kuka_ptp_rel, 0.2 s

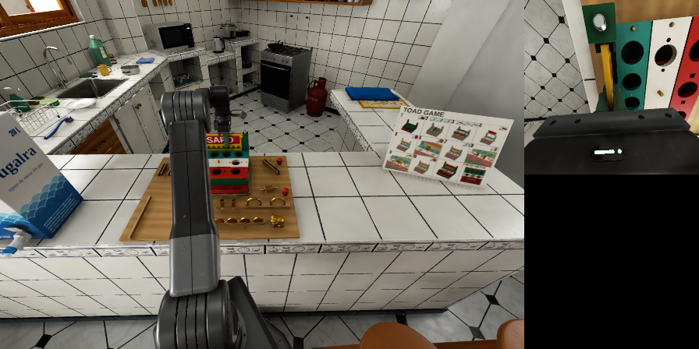R joints 23 62 35 0 82 -82, 689 -339 128, 0 0 -100, -86 51 0, 6. Torso joints 538. Base. Head -32 42. Camera -96 -45 675, 63 -39 -67, -53 -85 0

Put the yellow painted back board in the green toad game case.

PTP_REL {A1 -0.03, A2 -0.16, A3 0.08, A4 -0.08, A5 0.03, A6 0.02}
GRIP(17.6)
